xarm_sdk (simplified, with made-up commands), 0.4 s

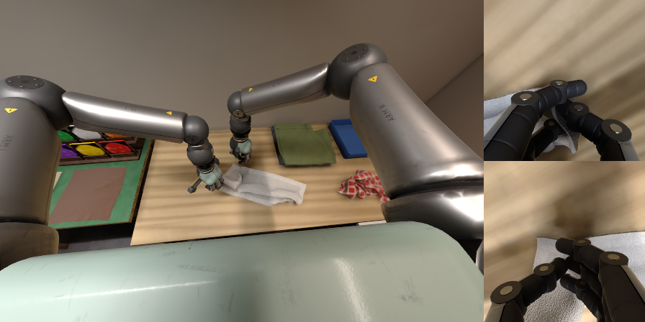R 532 -37 849, 0 -1 -100, -35 -94 0, 0, tips 0 -5 142, 23 1 146, 0 8 148, -23 1 146. L 404 90 862, 0 0 -100, 67 74 0, 0, tips 0 0 141, 23 12 140, 0 -15 150, -23 7 141. Base. Head -5 58. Camera 125 -5 1483, 52 -5 -85, -9 -100 0
right.set_servo_cartesian([532.4, -37.4, 849.0, 179.8, -0.4, -20.2])
right.set_gripper_position(0)
right.move_thumb(0.0, -5.5, 142.1)
right.move_index(23.0, 0.5, 145.5)
right.move_middle(0.0, 8.2, 148.3)
right.move_ring(-23.0, 0.8, 145.5)
left.set_servo_cartesian([404.5, 90.3, 862.4, -179.9, 0.2, 137.6])
left.set_gripper_position(0)
left.move_thumb(0.0, -0.3, 141.4)
left.move_index(23.0, 12.3, 139.7)
left.move_middle(0.0, -15.0, 149.9)
left.move_ring(-23.0, 7.1, 141.2)
base.move(0.0, 0.0, 0.0)
head.move(-4.9, 58.1)

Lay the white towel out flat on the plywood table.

right.set_servo_cartesian([529.8, -31.8, 841.1, 179.2, -0.4, -14.7])
right.set_gripper_position(74)
right.move_thumb(0.0, -19.7, 144.5)
right.move_index(23.0, 14.6, 147.0)
right.move_middle(0.0, 16.0, 147.9)
right.move_ring(-23.0, 14.3, 146.7)
left.set_servo_cartesian([404.4, 90.4, 862.4, -179.9, 0.3, 137.6])
left.move_thumb(0.0, -18.3, 129.3)
left.move_index(23.0, 12.6, 139.6)
left.move_middle(0.0, 10.5, 139.2)
left.move_ring(-23.0, 8.2, 140.6)
base.move(-0.1, 0.1, 0.0)
